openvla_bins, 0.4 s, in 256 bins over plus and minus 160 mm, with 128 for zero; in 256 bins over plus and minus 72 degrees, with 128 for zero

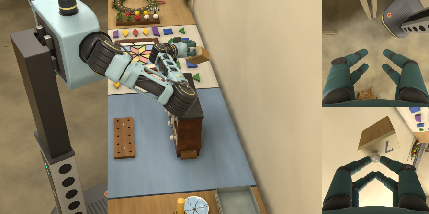R 133 -265 1640, 64 -26 72, -77 -26 59, 14, tips 18 -15 130, 19 15 130, -19 5 126, -19 -5 126. L -509 -186 1909, 10 78 61, -24 62 -75, 30, tips 18 23 131, 19 -23 131, -19 -23 131, -19 23 131. Base. Camera 1215, 0 -77 -64

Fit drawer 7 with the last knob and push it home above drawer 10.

54 158 99 156 135 131 0 128 128 128 128 128 128 128 128 128 128 128 128 128 128 128 128 128 128 70 128 128 128 128 128 128 128 128 128 128 128 128 128 128 128
